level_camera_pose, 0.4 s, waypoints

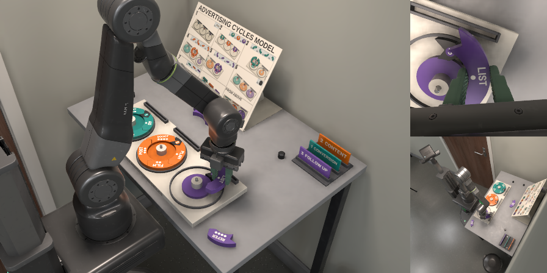R 43 967 869, 0 100 1, 89 0 -45, 30. Base. Camera 1040, 0 68 73, 100 0 0
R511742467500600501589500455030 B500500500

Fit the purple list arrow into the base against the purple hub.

R506742463500600500590500456000
